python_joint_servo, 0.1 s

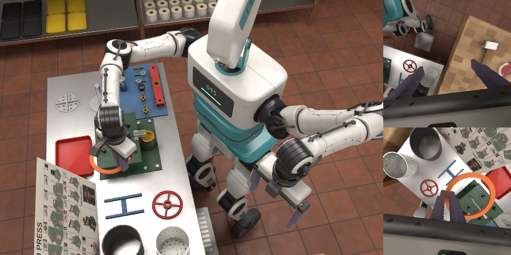R joints 110 6 -92 63 107 -99 49, 519 -15 303, 1 0 -100, 15 -99 0, 12. L joints 14 134 6 99 137 -102 11, 304 421 438, 0 0 -100, 0 100 0, 128. Torso joints 389. Base. Camera 756 598 1409, -38 -43 -82, -77 64 1
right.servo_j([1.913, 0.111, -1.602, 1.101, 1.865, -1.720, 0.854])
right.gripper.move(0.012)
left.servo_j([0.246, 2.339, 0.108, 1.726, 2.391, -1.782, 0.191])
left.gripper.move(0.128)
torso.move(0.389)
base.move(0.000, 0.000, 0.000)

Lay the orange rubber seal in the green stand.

right.servo_j([1.941, 0.207, -1.594, 1.188, 1.885, -1.754, 1.018])
right.gripper.move(0.007)
